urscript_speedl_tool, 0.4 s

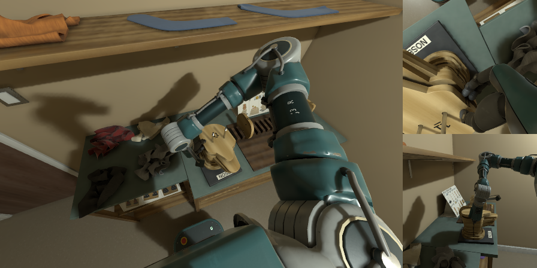R 2 514 321, 60 48 64, -46 86 -22, 21, tips 13 29 124, 24 64 126, 7 66 126, -10 43 56, -22 42 50. Base. Head -20 53. Camera 720, 0 80 60, 100 0 0

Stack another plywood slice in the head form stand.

speedl(in_tool([-0.001, 0.012, -0.003, -0.23, 0.04, -0.01]), a=5)
rq_move(210)
set_thumb([0.005, 0.005, 0.000])
set_index([0.000, -0.004, -0.002])
set_middle([-0.003, -0.009, -0.002])
set_ring([0.001, -0.005, 0.026])
set_little([0.001, -0.006, 0.021])
set_base([0.000, 0.000, 0.000])
set_head([0.00, 0.00])
